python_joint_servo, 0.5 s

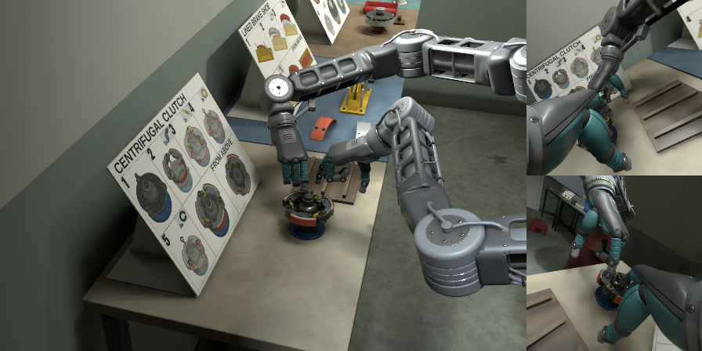R joints 67 62 -76 82 131 -77 -84, 498 -292 57, -11 22 -97, -8 97 23, 50, tips 16 2 125, 15 91 125, 6 44 74, -10 40 66. L joints 71 -12 -87 89 29 -87 84, 414 -263 87, 7 -11 -99, -96 27 -9, 56, tips 15 2 124, 15 -95 126, 6 -43 74, -10 -40 66. Torso joints 289. Base. Camera 656 793 802, -6 -84 -55, -100 7 1
right.servo_j([1.161, 1.088, -1.331, 1.437, 2.295, -1.351, -1.473])
right.gripper.move(0.050)
right.move_thumb(0.016, 0.002, 0.125)
right.move_index(0.015, 0.091, 0.125)
right.move_middle(0.006, 0.044, 0.074)
right.move_ring(-0.010, 0.040, 0.066)
left.servo_j([1.231, -0.210, -1.520, 1.554, 0.509, -1.512, 1.462])
left.gripper.move(0.056)
left.move_thumb(0.015, 0.002, 0.124)
left.move_index(0.015, -0.095, 0.126)
left.move_middle(0.006, -0.043, 0.074)
left.move_ring(-0.010, -0.040, 0.066)
torso.move(0.289)
base.move(0.000, 0.000, 0.000)

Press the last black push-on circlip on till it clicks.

right.servo_j([1.151, 1.041, -1.364, 1.330, 2.405, -1.423, -1.514])
right.gripper.move(0.051)
right.move_index(0.015, 0.092, 0.126)
right.move_middle(0.006, 0.044, 0.075)
left.servo_j([1.232, -0.209, -1.518, 1.555, 0.510, -1.514, 1.461])
left.move_middle(0.006, -0.044, 0.074)
torso.move(0.288)
